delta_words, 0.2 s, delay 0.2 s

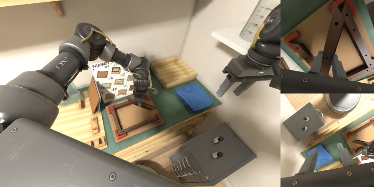R 296 303 243, 0 100 0, -100 0 -8, 50. L 3 640 422, 0 100 0, -38 0 -92, 24. Base. Head 20 52. Camera 765, 0 79 62, 100 0 0

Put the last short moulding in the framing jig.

R right 0 L right 57 down 35 away 21 cw 35 close 23 B500500500 E500500
